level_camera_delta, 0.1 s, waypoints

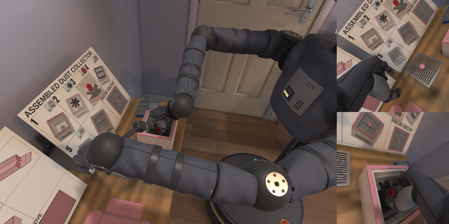R -19 588 508, 1 100 0, -60 1 80, 11, tips 17 29 124, 15 66 126, 6 45 63, -9 41 57, -22 41 51. L -177 516 299, 0 100 0, 76 0 -65, 23, tips 15 -21 124, 15 -73 125, 7 -44 74, -10 -40 66, -22 -39 59. Camera 1383, 2 69 72, 100 -3 0

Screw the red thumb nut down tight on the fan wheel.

R500499501500425500506t499495500i500504499m500499502r500500501l501500500 L500500500500500500499t500500500i500501500m500500499r500500500l501500500
